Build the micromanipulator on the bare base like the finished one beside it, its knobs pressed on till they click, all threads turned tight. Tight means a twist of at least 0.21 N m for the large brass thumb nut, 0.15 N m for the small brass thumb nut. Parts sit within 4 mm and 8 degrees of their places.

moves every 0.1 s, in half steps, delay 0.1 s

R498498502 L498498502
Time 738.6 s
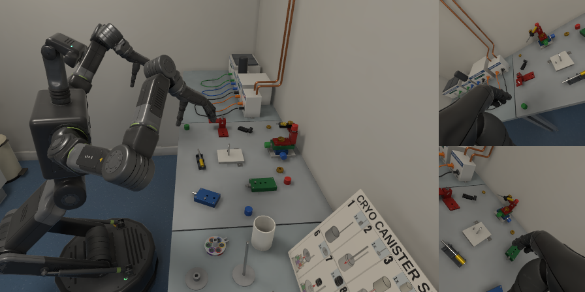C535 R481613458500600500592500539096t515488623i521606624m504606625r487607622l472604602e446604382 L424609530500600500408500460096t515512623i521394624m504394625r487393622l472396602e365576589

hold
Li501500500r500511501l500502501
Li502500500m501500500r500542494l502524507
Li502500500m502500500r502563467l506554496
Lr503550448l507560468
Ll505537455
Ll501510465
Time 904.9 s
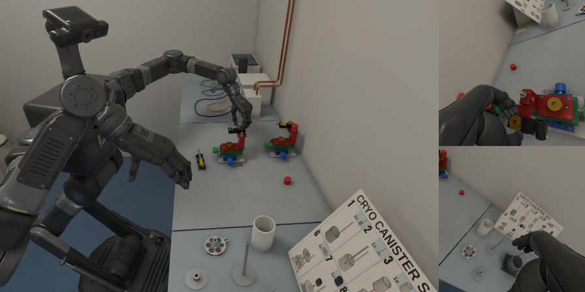C535 R469596364500600500600500503096t515488623i521606624m504606625r487607622l472604602e406600321 L526651516499600501424499565027t515474624i524432625m507432625r490459564l479461558e448600579

L500498498500410498500
L500498498500402498500r500500501
L500498498500396498500
L500498498500390500500
L502498498500384500500e576490432
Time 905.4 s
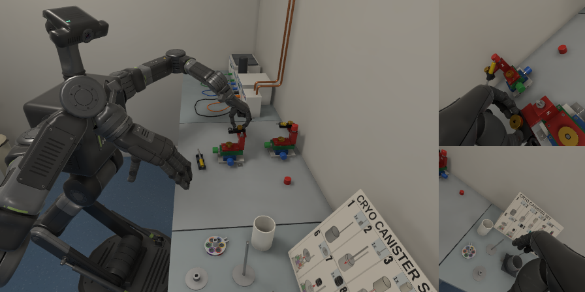C535 R469596364500600500600500503096t515488623i521606624m504606625r487607622l472604602e406600321 L526651515499600501400499500027t515474624i524432625m507432626r490460566l479461559e453599576

L502500498502380500500
L500500500502380500500t500498501i500504500m500504500e577490412
L498504500502380502500t501496499i499503499m500504498e567490413
L498502500502408502500t500501500i500501500m500502499
L498502500502488502500t500498500i500501500m500502500
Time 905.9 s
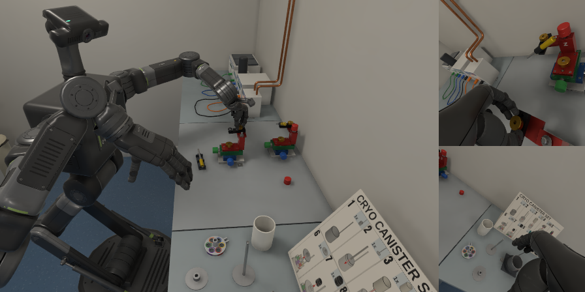C535 R470596364500600500600500503096t515488623i521606624m504606625r487607622l472604602e405600321 L527651515500600500455500411022t515472624i524435625m507435625r490460566l479461559e470597557

L498500502500570502500t501485496i499508498m499508498r500500498l500500499
L496500504500612500500t503470489i498515495m499515494r500500497l501500497e440496580
L496498504498620500500t504468486i497516494m499517492
L496498504500618500500t502477491i498512496m500512495r500500497l501499497
L498498502500618502500t501478492r500500497e423508572
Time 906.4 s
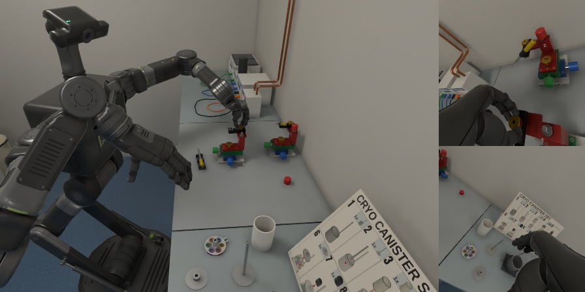C535 R469596364500600500600500503096t515488623i521606624m504606625r487607622l472604602e406601321 L526652515500600501421500439016t516467623i524437625m506437625r490460563l479461557e463597566

L498498502500612500500t500483494i499509497m500509496l500500498
L498498502498606500500t499489497i499506499m500506498r500500497l500500498
L498498502498596500500t499493498i499504499m500505499l500500498
L500498502498590502500t499496499i499503499m500504499r500499497l500499498
L500498502498586502500t499498499i499502499m500503499
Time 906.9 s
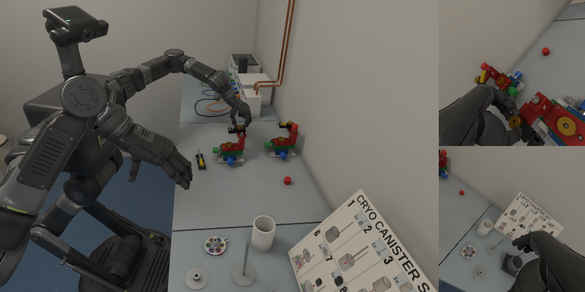C535 R469596364500600500600500503096t515488623i521606624m504606625r487607622l472604602e405600321 L526652515500600502404499529017t515468624i524436625m506436625r491460559l479460553e448599579

L500498502498584502500t499499500r499499499l500499499
L500498502498584500500t499497500r499499500l500499500
L500498502498590500500t500497499m500502499
L500498502498600502500t500499500i500501500m500501500r501500500l500501500
L500498500498584502500t500501500i500499500m500499500l500501500
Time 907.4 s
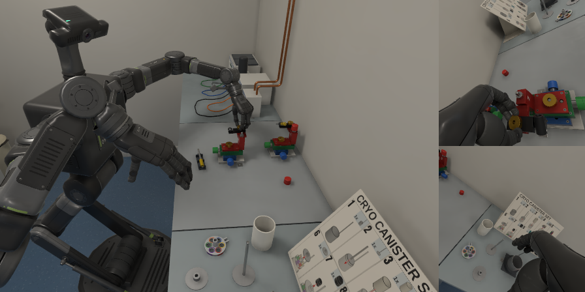C535 R469596364500600500600500503096t515488623i521606624m504606625r487607622l472604602e405600321 L526652516500600501449499586019t515469624i524436625m506435625r490458558l478459552e451602577

L500496500500512500500t500502500i500499500m500499500
L498494500502438498500t500502500i500498500m500498500
L496492502500406498500i500498500m500498500
L494494499498408498500
L498498500500412498500
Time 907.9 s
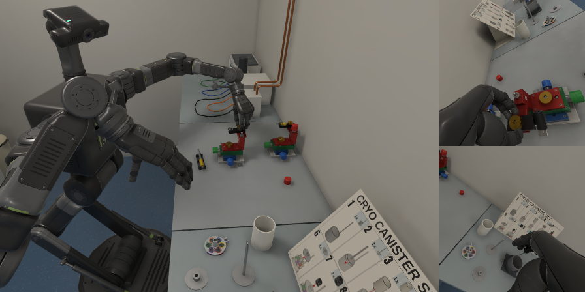C535 R470596364500600500600500503096t515488623i521606624m504606625r487607622l472604602e405600321 L526651516499600501447498585024t515472624i524433625m506433625r491459558l478460552e450602577

L500498498500412500500
L500498498500410500500
L498498498500408500500e520488486
L498498498500402498500
L500498498500396498500
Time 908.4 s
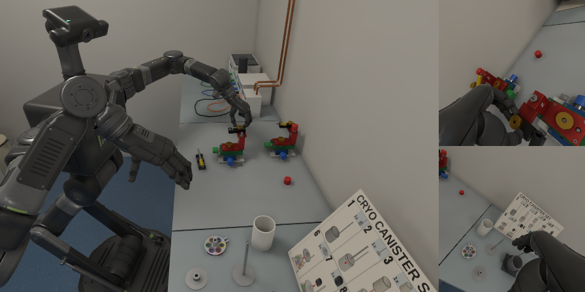C535 R469596364500600500600500503096t515488623i521606624m504606625r487607622l472604602e405600321 L526651515499600501403499524025t515472624i524433625m506432625r491459558l478460552e448601579

L500500498500388500500e567488447
L502500498500382500500
L502498500502380500500
L500500498502380500500t500498500i500503500m501504500r499501509l501501507e574488414
L500504498502382502500t500493499m500504499r499501508e567472409
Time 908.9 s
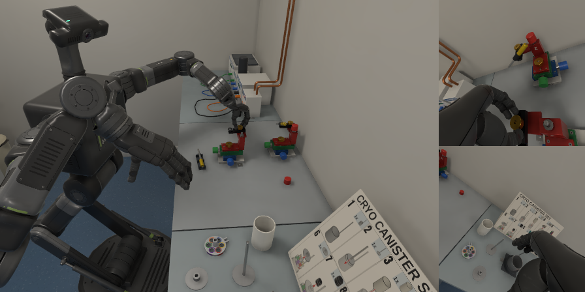C535 R469596364500600500600500503096t515488623i521606624m504606625r487607622l472604602e406600321 L526651515500600500425500434025t515472624i524433625m506432625r491459558l478460552e464598565

L500502498502414500500t500499500i500500501m500501500e545450429
L498500500502498500500t500497499i500501500m500502499e499456490
L496498504500576502500t501490497i499505498m500507497r500500498l500500499e462474548
L493502505498612502500t501488497i499506498m500508497r500500497l500500497
L496498504498618502500m500506498
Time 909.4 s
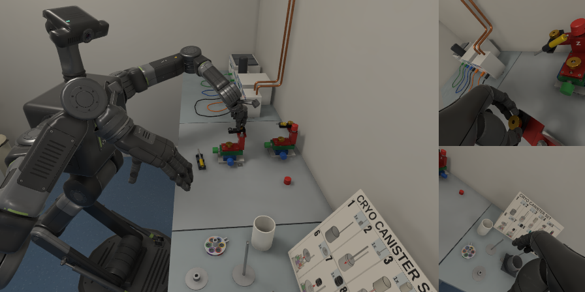C535 R470596363500600501600500503096t515488623i521606624m504606625r487607622l472604602e406600321 L527652515500600501450501414019t516469624i524435625m506435625r490459565l479461559e470590557

L496498504500620500500t499487496i499506498m500507498r500500497l501499497
L498498504500618500500t499486495i499507498r500500497
L498498504498610500500m500508497l501499498
L498498504498602500500t498487495r500499497l500500498
L500498502498594500500t498488496l500500498
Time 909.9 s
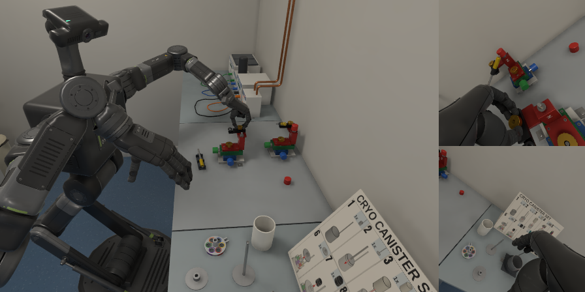C535 R469596364500600500600500503096t515488623i521606624m504606625r487607622l472604602e405600321 L526652515499600501401499487017t517467624i524435625m506435625r490460561l479460555e452595575

Re502500500 L500498502498586500500e478504516
L500496502498584500500r500499498l500499498
L500496502498582500500
L502498502498582500500
L502496502498586500500t499491497i499504499m500505498e528528481
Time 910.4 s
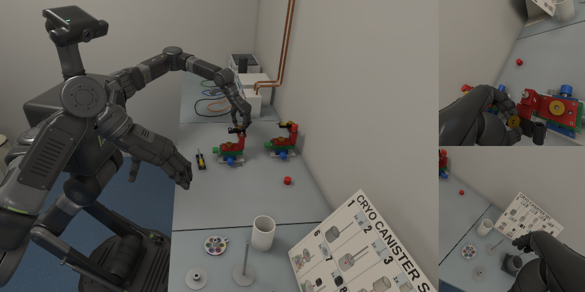C535 R469596364500600500600500503096t515488623i521606624m504606625r487607622l472604602e406600321 L526652515499600501425499566017t516468623i524436625m506435625r490458557l479459552e448597579

L502498502500596500500t500497500i500501500m500502500e546538469
L502498500500600500500t500501500i500499500m500499500r500500501l500500501
L500498498498568500500t500501500i500499500m500499500
L500496498498530500500t499502500i500498500m500498500
Li500499500
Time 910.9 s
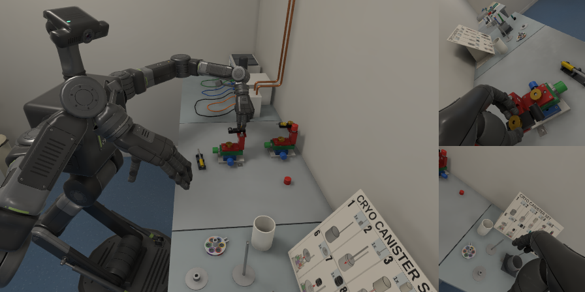C535 R470596364500600500600500503096t515488623i521606624m504606625r487607622l472604602e406601321 L527652515499600500489499599021t517470624i524435625m506434625r490458558l478459552e458604572

L498498502
Lt499499499
Lt500499499
hold
L500500500
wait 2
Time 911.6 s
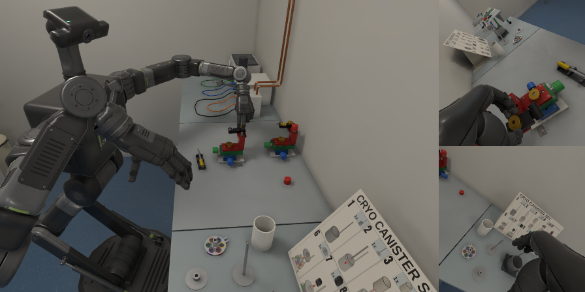C535 R470596364500600500600500503096t515488623i521606624m504606625r487607622l472604602e406601321 L527652516500600500491500600023t516471623i524434625m507433625r490458558l478459552e458604571

hold
L498494500502458500500
L498492500502418500500
L496490500500402498500
L494494497498408498500
L496496498498410498500i500501500e472482519
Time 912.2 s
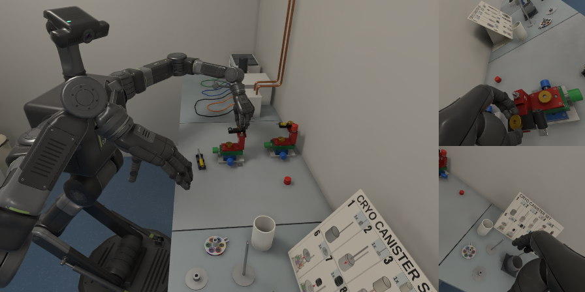C535 R470596364500600500600500503096t515488623i521606624m504606625r487607622l472604602e406601321 L527652516499600502450498587023t516471623i524433625m506433625r490458558l478459552e451603577

L498498498500414500500
L500498498500414500500t500501501r500501501l500501501
L500500498500412500500t499502501i500499500r500502503
L500500498500406498500t499503501r500502503l500500503
L500498498500398498500i500499500r500500502
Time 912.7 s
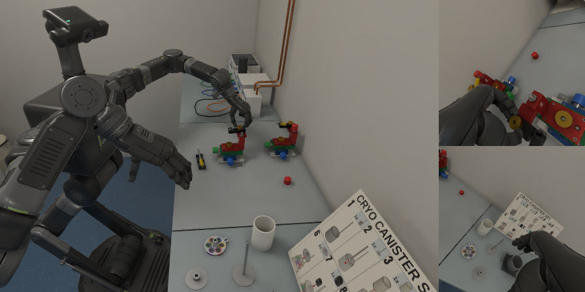C535 R469596364500600500600500503096t515488623i521606624m504606625r487607622l472604602e406601321 L526651515499600501404499529024t516472624i524434625m506433625r490459559l478460553e448600579

L500498498500390500500t500501500r500500502l500500502
L500498498500384500500r500500502l500500501
L502498498502380500500r500500502l500500501
L502500500502378500500t500498500i500502500m500503500r500500504l501502504e579494413
L500504500502380502500t500496499i500501500m500502499e569480411
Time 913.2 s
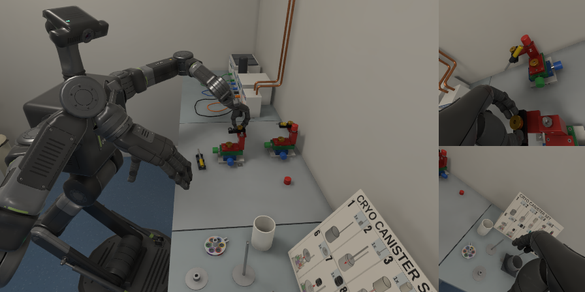C535 R469596364500600500600500503096t515488623i521606624m504606625r487607622l472604602e406601321 L526651515500600500420500440026t515473624i524433625m506432625r490460563l478459556e463599566

L498504500502396500500t501484495i499507498m499507497r500499500l501501501e553476422
L498500500502472500500t499500500i500501500m500501500r500500501l500500501
L498498502500556502500t501489497i499506499m500507498r500500499l500500499
L496498504498606502500t503476491i498512496m500514494r499500497l500500498e443494578
L496500504498618500500t504467485i498517494m499518492
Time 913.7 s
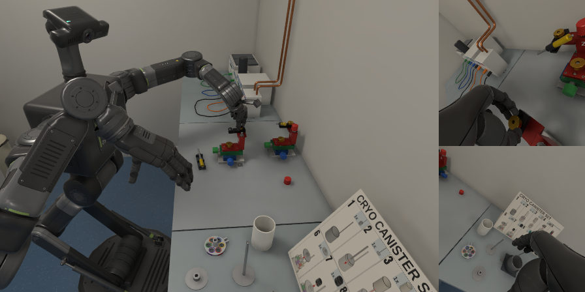C535 R470596363500600501600500503096t515488623i521606624m504606625r487607622l472604602e406601321 L527652515500600501455501411019t515469623i524435625m506435625r491460565l479461559e471595557

L496498504500620500500t502471488i498514495m499515494r500500497l501499497
L498498504500620500500t501474489r500500497
L498498504500614500500t500478492i498510497m500512496l501499498e428512562
L498498504498608500500t499484495i499507498m500509497r500500497l500500498
L500498504498598500500t498488496i499505498m500507497l500500498
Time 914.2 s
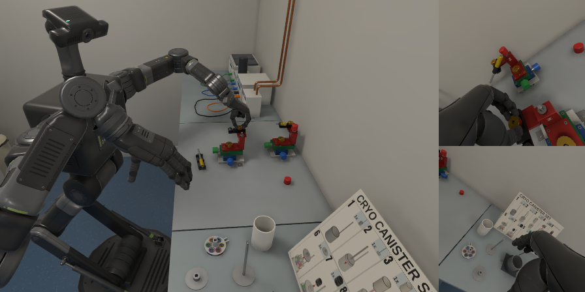C535 R469596364500600501600500503096t515488623i521606624m504606625r487607622l472604602e406600321 L526652515499600501400499491016t517467623i524437624m506436625r490460560l479460555e453598575

L502500502498590500500t497493498i499503499m500506498r500499497l500500498
L502498502498586500500t497497499i499502500m501504499l500499498
L502498502498586500500t497496499
L502498502498584500500t498493498m500505498r500499499l500499499
L502500502500586500500t499495498i500502499m500504498
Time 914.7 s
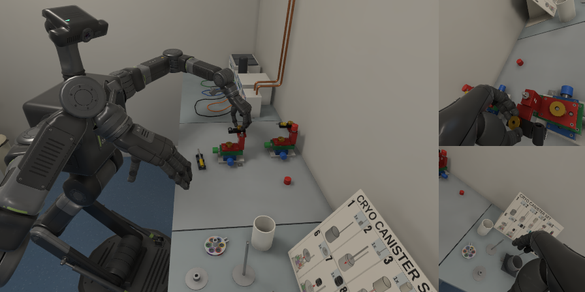C535 R469596364500600500600500503096t515488623i521606624m504606625r487607622l472604602e406600321 L526652515500600501424499565019t516469624i524436625m506435625r490459557l478459552e448600579

L502500502500596500500t500498500i500501500m500501500e550528466
L502498500500594502500t500501500i500499500m500499500r500501501l500501501
L500498500498528502500t499501500i500499500m500498500
L500494500500452500500t499502500i500498500m500497500
L496494502500410498500t500501500i500497500
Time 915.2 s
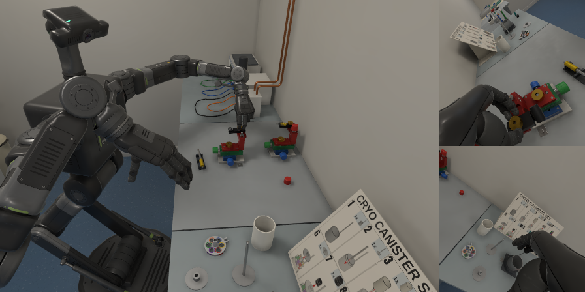C535 R470596364500600500600500503096t515488623i521606624m504606625r487607622l472604602e406601321 L527652515500600501479499598022t516471624i524435625m506435625r490459557l478460552e456604573

L494494499500408498500
L496496498498410500500t500501500i500499500r500500501l501500501
L498498498498410500500t500502500r500500502l501501503
L500500498500412500500t499502500r500499505l501501505e498486502
L500498498500410500500r500500504
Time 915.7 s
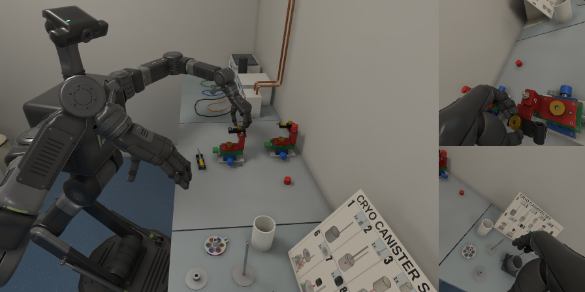C535 R469596364500600500600500503096t515488623i521606624m504606625r487607622l472604602e406600321 L526651515499600501417499555025t516473624i524432625m506432625r490459559l479460554e447603580

L500498498500404500500l500500504e533482478
L500498498500396498500r500500502l500500502
L500498498502388498500l500500502
L500498498500384500500r500500502
L502500498500382500500r500500502e580492421
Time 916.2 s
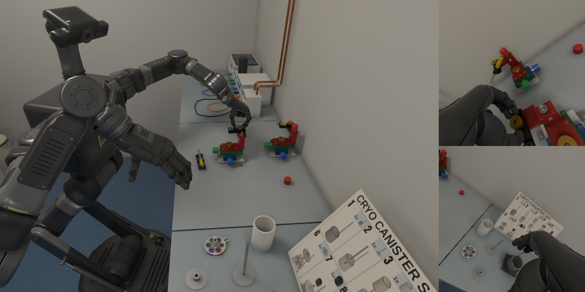C535 R469596364500600500600500503096t515488623i521606624m504606625r487607622l472604602e406601321 L526651515500600500404500473027t515474624i524432625m506432625r490459564l479461559e456599573

L502500498502380500500t500497500i500503500m500503500
L500502500502382502500t500496499i499502499m500503499e569488411
L498504500502402502500t502483495i499508498m500508497r500500498l500500498
L498500500502480500500t500499500i500501500m500501500r500501501l501500500
L496502502500562502500t502487497i499507499m500507498r500500499l500500499
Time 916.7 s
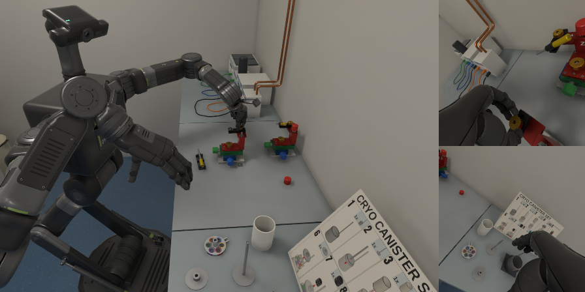C535 R470596364500600500600500503096t515488623i521606624m504606625r487607622l472604602e406600321 L527652515500600501468501405019t515469623i523435625m506435624r490459565l479461559e473597554

L496500504498610502500t503474490i498514495m499514494r499500497l500500497e443492576
L496500504498618500500t503472488i498516494m499515493l501500497
L496500502500620500500t501475489i498514495m500513494r500500497
L498500502500618500500t501477491i498513496m501513495r500500497l501499498
L498500502500612500500t500481493i498511497m501511496l500500498
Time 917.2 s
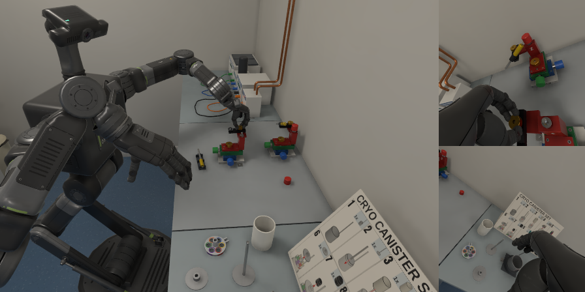C535 R469596364500600500600500503096t515488623i521606624m504606625r487607622l472604602e405600321 L526652515500600501411500455015t516467623i524437625m505437624r490460562l479461556e460598569

L498498502498608500500t500485495i498508498m500508498r500500497l500500498e440508545
L498500502498598500500t499489497i498507498m500506498r500499497l500500498
L500500502498592500500t499494499i499505499m500505499l500499498
L500500502498586502500t499497499i500503499m500503499l500499498
L500500502498586502500t499497499r500499499l500499499
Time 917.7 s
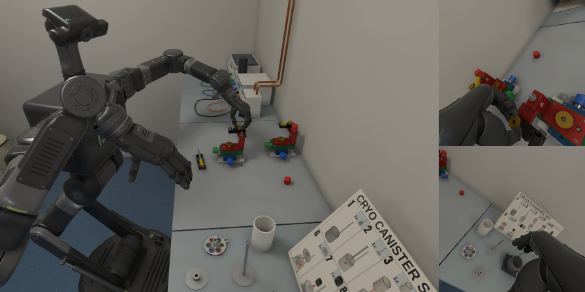C535 R469596364500600500600500503096t515488623i521606624m504606625r487607622l472604602e405600321 L526652515500600501409499542017t516468624i524436625m506436625r490459558l479460553e447600579

L500500500500584500500t499499499i499502499m500502499r500499500l500499500
L500500500500588500500t499499500i499501500m500501500
L500500502500598500500t500499500i500501500r500501500l500501500e546524467
L500500502498598500500t500499500i500499500m500499500r500501500l500501500
L498500500498566500500t500501500i500499500m500498500
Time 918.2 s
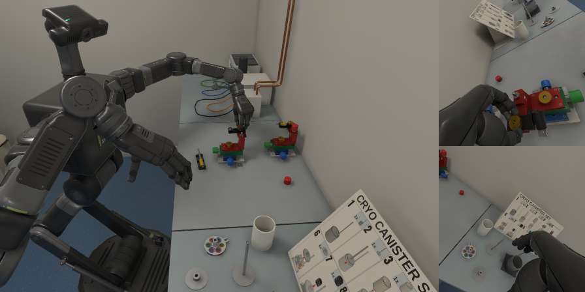C535 R469596364500600500600500503096t515488623i521606624m504606625r487607622l472604602e405600321 L527652516500600501464499593019t515470624i524435625m506436625r490458557l478459552e453603575

Lt500502500i500498500m500497500
L498496500t500502500i500498500
hold
Lt500501500m500499500r500500502l501500502
Lt500502500i500499500r500502503l501501504
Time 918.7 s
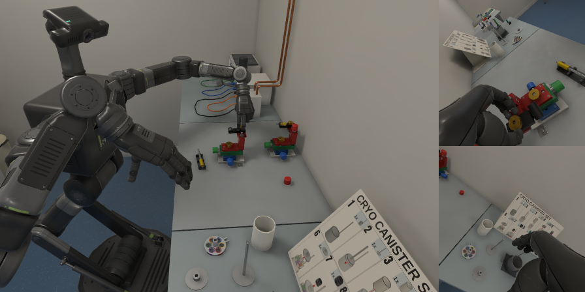C535 R469596364500600500600500503096t515488623i521606624m504606625r487607622l472604602e406601321 L527652515500600500492500600024t516472624i524433625m506433625r490459557l478460552e458605571

L500498500500490500500r500501505l500501503
L498496500502454500500
L498494502502418500500l500500502
L496494500500404498500r500500502
L496494498498408498500r500500502
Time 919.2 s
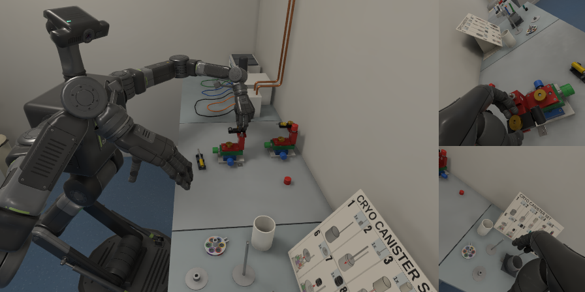C535 R470596364500600500600500503096t515488623i521606624m504606625r487607622l472604602e406601321 L527652516499600502464498593027t515474624i524432625m506432625r490460562l478461556e453604575

L496498498498412498500r500500502l501500502e472484519
L498498498498412498500r500500502
L498498498500410500500l500500502
L500498498500408500500r500499501l500500501
L500498498500402500500
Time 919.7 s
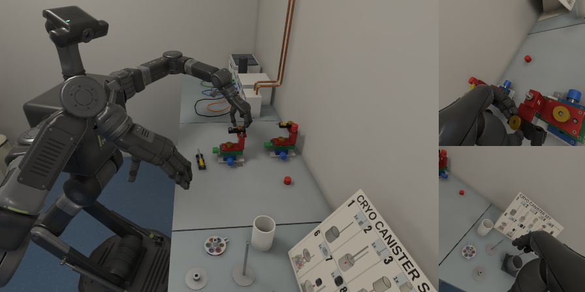C535 R469596364500600500600500503096t515488623i521606624m504606625r487607622l472604602e406601321 L526652515500600501409499541027t515474624i524432625m506432625r490460565l479461559e447602579

L500498498500398500500
L502500498500390500500
L502500498502384500500
L502498498502380500500
L500500500502380500500t500497500i500503500m500504500e576498414
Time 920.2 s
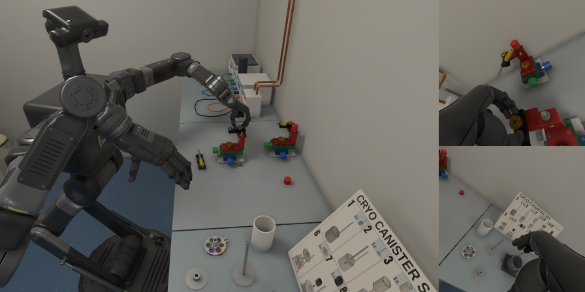C535 R469596364500600500600500503096t515488623i521606624m504606625r487607622l472604602e406601321 L526652515500600500411500454027t515474624i524432625m506432625r490460566l479461559e460601570

L500504500502380500500t500495499i500502499m500503499e567478413
L498502500502408500500t499501500i500500501m500501500e547456429
L498498500502488500500t500499500i499500500m500501500
L496498502500568502500t501485496i499508498m500508497r500500498l500500499e467478544
L496500504500610502500t503470489i498516495m500516494r500500497l500500497
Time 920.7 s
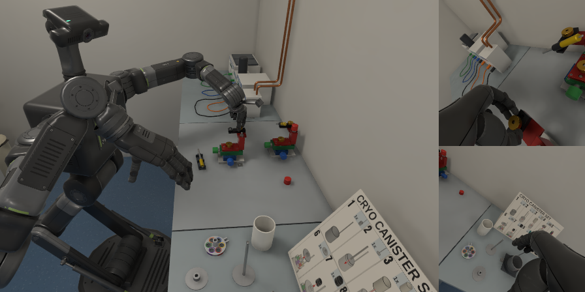C535 R470596363500600501600500503096t515488623i521606624m504606625r487607622l472604602e406600321 L527652514500600501466501406024t515472624i524433626m506434625r490460566l479461559e472596554

L496498504498620502500t504467485i498517494m499518492l501500497
L498498504500620500500t502474489i498513496m499514494r500500497e424510582
L498498502500618500500i498514495m500514494r499500497l501499498
L498498502500612500500t500479492i499511497m501511496l500500498
L500498502498606500500t499485495i499508498m501508497r500500497l500500498
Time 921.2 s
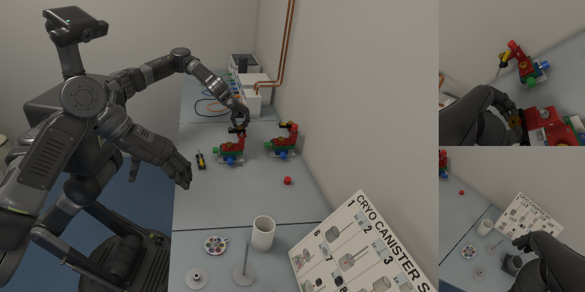C535 R469596364500600500600500503096t515488623i521606624m504606625r487607622l472604602e406601321 L526652515500600502403500476015t517467623i523437625m505437624r490460562l479460556e456597573

L500498502498598500500t499490497i499506499m501506498l500500498
L500498502498590500500t499494498i499504499m500505498r500499497l500499498e480502516
L500498502498584500500t499496499i499502499m500503499l500499498
L500498502500584500500t499498499i499501499
L500498500500586500500t499497499r500498499
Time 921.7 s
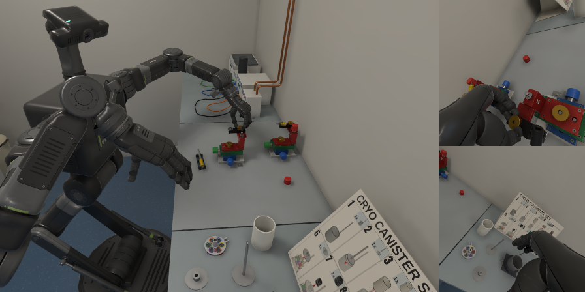C535 R469596364500600500600500503096t515488623i521606624m504606625r487607622l472604602e406601321 L526652515500600501417499556018t516469624i524436625m506436625r490459558l478460552e447599579

L500498500500590500500m500502500r500499500e537526476
L500498500500600500500t500499500i500501500m500501500r500501500
L500498500500584500500t500501500i500499500m500499500
L500496500500512500500i500499500m500498500
L498494500500440500500t499502500i500498500m500497500
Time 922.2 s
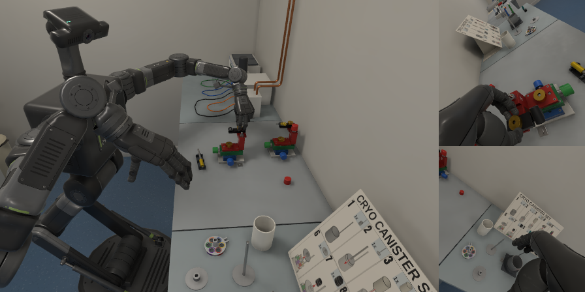C535 R470596364500600500600500503096t515488623i521606624m504606625r487607622l472604602e406601321 L527652515500600501479499598020t516470624i523435625m506436625r490459557l478459552e456603573

L494492501500408498500
L494494499500408498500t500501500i500499500
L498498498500410498500
L498500498498410500500
L500498498498412500500t500501500r500500501l500500501
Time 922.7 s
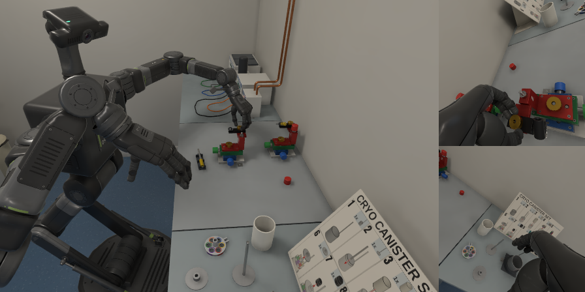C535 R469596364500600500600500503096t515488623i521606624m504606625r487607622l472604602e406601321 L526652516500600502424499565024t516472624i524433625m506433625r490459557l478459552e448602579

L500498498500408500500t500502500r500501503l500500503e520486486
L500498498500402498500r500500502
L500498498500394498500r500500502l500500503
L500500498500390500500r500501503e569488444
L500498498500384500500t499500501i500499501r500500502
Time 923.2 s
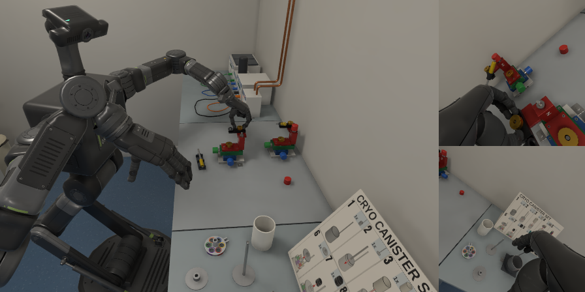C535 R469596364500600500600500503096t515488623i521606624m504606625r487607622l472604602e406600321 L526652515500600500401500489026t516474624i524433625m506433625r490460560l478459555e453600575

L502498500502380500500r500500502l500500502
L500500500502380500500t500497500i500503500m501504500r500499504l501501504e577498412
L500504498502380502500t501493499i500505499m500504499l501501503e569482407
L498504498502414502500t500498500i500502500m500501500l501501502e544472433
L498500500502498502500t500494499i500503500m500503499
